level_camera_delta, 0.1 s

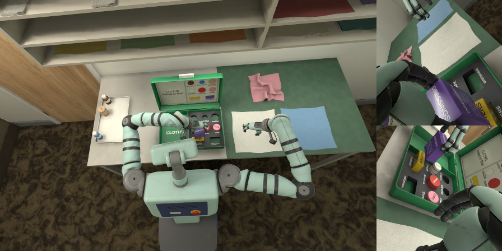R 267 1028 390, 0 100 0, -91 0 42, 48, tips 13 9 104, 18 69 106, 3 70 105. L -15 1043 411, -1 100 0, -97 -1 -26, 57, tips 13 -6 104, 17 -75 105, 4 -75 105. Base. Camera 1209, -7 92 39, 100 7 0

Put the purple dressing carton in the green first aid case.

R500500500500500500501t500500500i500500500m500500500 L537501496501512499485t501486500i500509500m500506499
